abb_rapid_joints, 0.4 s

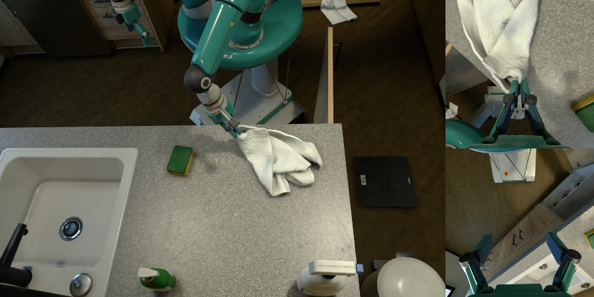R joints -42 36 77 -15 81 46, 435 59 1078, 0 0 -100, 0 100 0, 96. L joints 25 21 91 -40 66 -105, 417 507 960, -16 27 -95, 97 -11 -19, 4. Torso joints 516. Camera 701 983 1821, -22 -46 -86, -75 64 -15
T_ROB_R: MoveAbsJ [-41.8,36.2,76.7,-15.0,81.2,46.0], vmax, fine, tool0;
T_ROB_R: g_MoveTo 96.0;
T_ROB_L: MoveAbsJ [24.7,21.4,91.3,-40.5,66.3,-104.5], vmax, fine, tool0;
T_ROB_L: g_MoveTo 4.2;
Set_torso [515.7];

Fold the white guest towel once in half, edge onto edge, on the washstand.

T_ROB_R: MoveAbsJ [-41.8,36.1,76.7,-15.0,81.2,46.0], vmax, fine, tool0;
T_ROB_L: MoveAbsJ [20.9,29.8,90.1,-40.8,67.5,-93.0], vmax, fine, tool0;
T_ROB_L: g_MoveTo 4.4;
